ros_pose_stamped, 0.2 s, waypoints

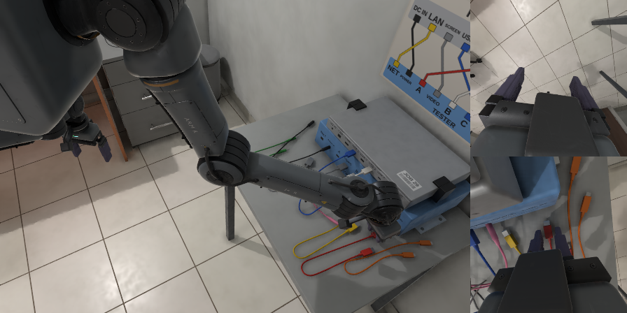R 129 -750 803, 16 -27 -95, -86 -51 0, 26. L 220 119 820, 0 0 -100, 0 -100 0, 94. Base. Camera -342 -443 1604, 63 12 -77, 19 -98 1
right_pose: {position: {x: 0.1286, y: -0.7495, z: 0.8030}, orientation: {x: 0.859, y: -0.486, z: 0.140, w: 0.080}}
right_gripper: {position: 0.0260}
left_pose: {position: {x: 0.2202, y: 0.1194, z: 0.8203}, orientation: {x: 1.000, y: 0.000, z: 0.000, w: 0.000}}
left_gripper: {position: 0.0940}
base: {forward: 0.0000, left: 0.0000, turn_left: 0.000}

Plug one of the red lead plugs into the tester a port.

right_pose: {position: {x: 0.1287, y: -0.7493, z: 0.7969}, orientation: {x: 0.860, y: -0.484, z: 0.140, w: 0.080}}
left_pose: {position: {x: 0.2202, y: 0.1196, z: 0.8204}, orientation: {x: 1.000, y: 0.000, z: 0.000, w: 0.000}}
